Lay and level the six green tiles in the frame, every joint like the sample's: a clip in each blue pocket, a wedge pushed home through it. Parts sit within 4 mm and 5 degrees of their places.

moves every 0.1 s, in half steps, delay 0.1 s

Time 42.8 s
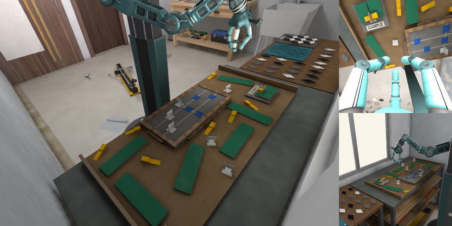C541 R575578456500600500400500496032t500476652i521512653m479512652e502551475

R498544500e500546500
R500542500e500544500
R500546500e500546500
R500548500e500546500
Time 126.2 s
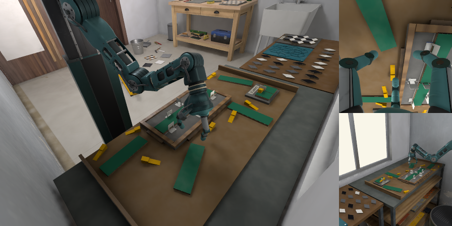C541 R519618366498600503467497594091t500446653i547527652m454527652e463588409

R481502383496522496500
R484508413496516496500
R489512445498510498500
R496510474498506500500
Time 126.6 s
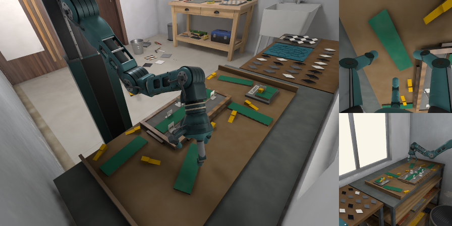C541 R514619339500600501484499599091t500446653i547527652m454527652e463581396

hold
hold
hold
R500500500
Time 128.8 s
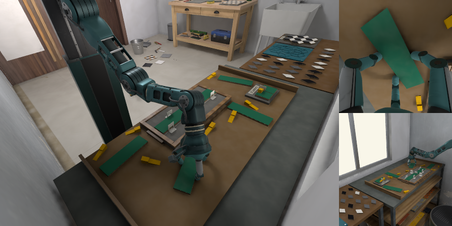C541 R514635335500600500486500599075t500456653i542524653m461523653e462582396

Rt500510497i484491497m511493497
hold
Rt500511498i483490497m512493497
hold
hold
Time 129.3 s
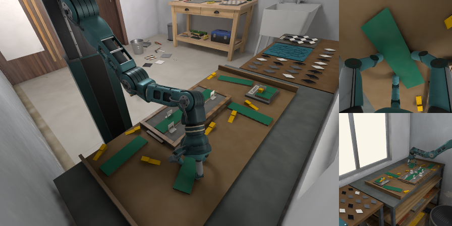C541 R514636335500600500486500599070t500460652i543525652m465520652e462582396

R500498500
R500496500
R500492500
R500488500
R500484500
R500482500
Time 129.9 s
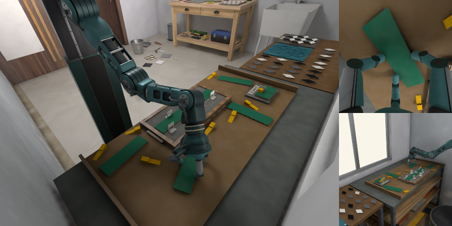C541 R514634335500600500486500599064t500464651i542525652m468518651e462582396

R502460502500502500500
R505438510500506500500
R518426541500510500500
R531432575502512502500
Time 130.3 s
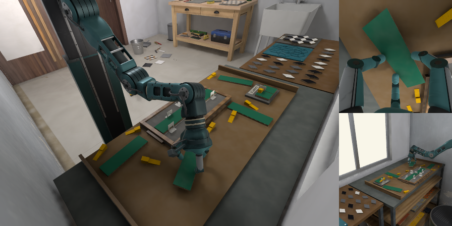C541 R514627336500600500488500599064t500465651i542525652m468518651e463581396

R544458608502514504500
R552484628502516504500
R557500637502516504500
R557500635502516502500
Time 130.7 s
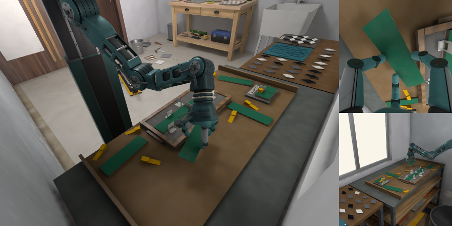C541 R522618356499600501498499600064t500465651i542525652m468518651e469581405

R555500636502516502500
R555500636502516502500
R557500635502516504500
R557500633502516504500
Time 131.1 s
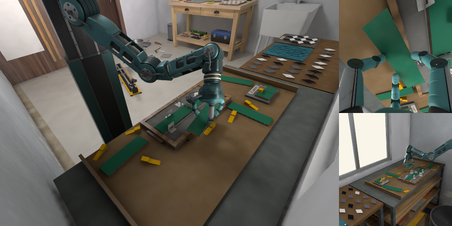C541 R534618384498600502510498600064t500465651i542525652m468518651e476580419

R554500628502516502500
R549500618502514502500
R537498593502510502500
R526498568502508500500
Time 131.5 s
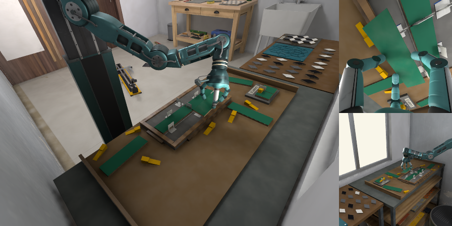C541 R545619410496600503521498598064t500465651i542525652m468518651e486571431

R513498535
R505498514
R500498500
hold
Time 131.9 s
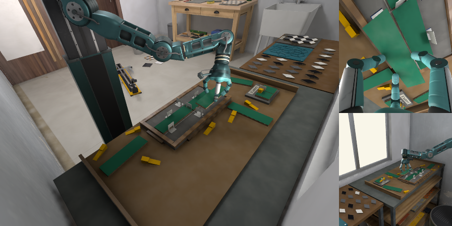C541 R548619419496600503524498597064t500465651i542525652m468518651e489566436

hold
hold
hold
R500504498500502502500
R502512498502502504500
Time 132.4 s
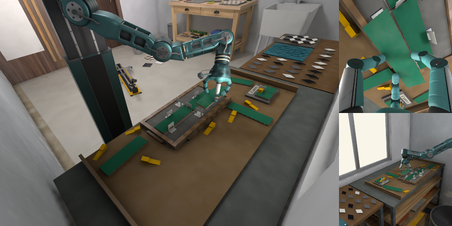C541 R548619419496600504524497597064t500465651i542525652m468518651e489566436

R502518498
R500520498
R496520500
R496520500
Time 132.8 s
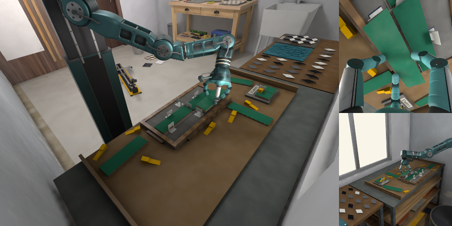C541 R549623419495600505525497597064t500465651i542525652m468518651e490564435

R494520501
R494520501
R496520500
R498518500
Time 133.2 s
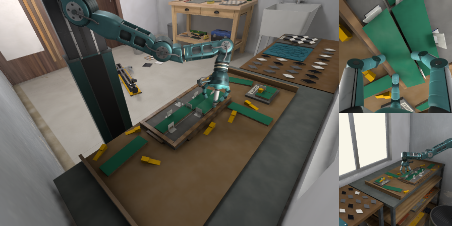C541 R548628419495600505525497597064t500465651i542525652m468518651e489566435

R498510500
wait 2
R500500500t500502499i484491497m505497499
Rt500494501i492495499m497501501
R500498500t500485501i501500500m489506501
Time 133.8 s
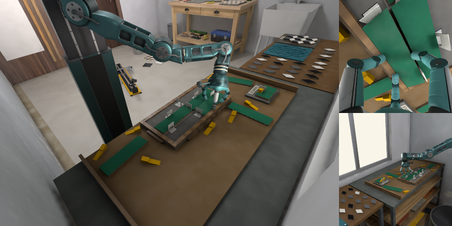C541 R547629419495600505525497597064t500465651i543525652m468518651e489566436

R500496500t500483501i504502500m486508501
R500492500t500487501m486508501
R500484498t500494500
R497464492t500498500m497502500
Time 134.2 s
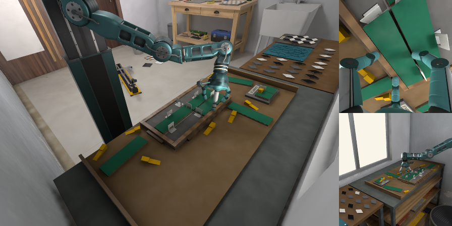C541 R547629419495600505525497597086t500448652i545526652m456525652e489566436

R492446481498500500500m501500500
R473454444498498500500
R451474406498498498500
R431492384500498498500
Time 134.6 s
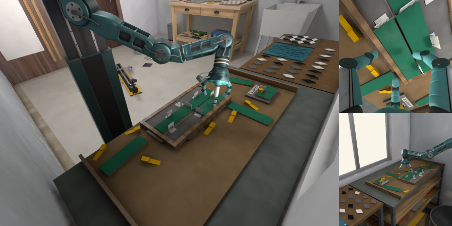C541 R545620414495600504525498597091t500446652i546527652m453527652e487569433

R415498383500496498500
R400500393
R391500404498496498500
R385500412
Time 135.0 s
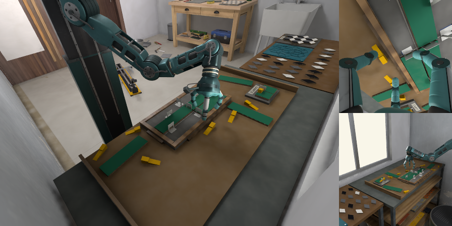C541 R529619391497600504522497597090t500446652i546527652m454527652e475583422

R380500421496498500500
R373500429498498500500
R368500440498498500500
R363500452498498500500
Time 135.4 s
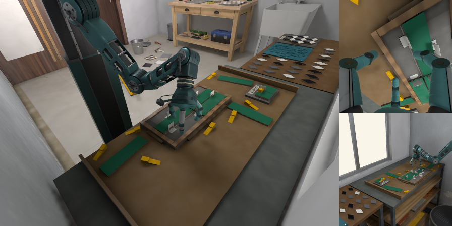C541 R504619374498600502521498598090t500446652i546527652m454527652e458594416

R360500461498498500500
R362500463498496498500
R365500456
R376500443498498500500
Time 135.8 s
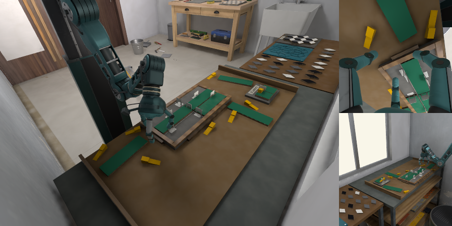C541 R476619365499600501519499598090t500446652i546527652m454527652e441602415

R392500436498498500500
R418506443
R444510459
R472508478
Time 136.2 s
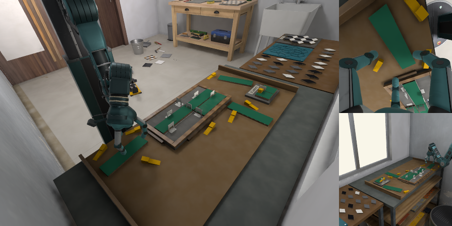C541 R453619353500600500517500598090t500446652i546527652m454527652e430605413

hold
hold
hold
hold
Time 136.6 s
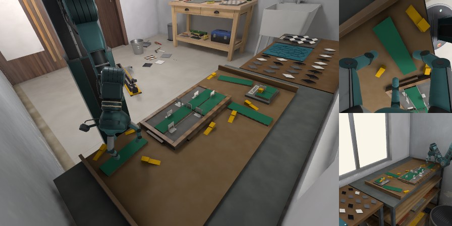C541 R450620351500600500517500599090t500446652i546527652m454527652e428605412

hold
hold
R500518500
R502538500
R502556500
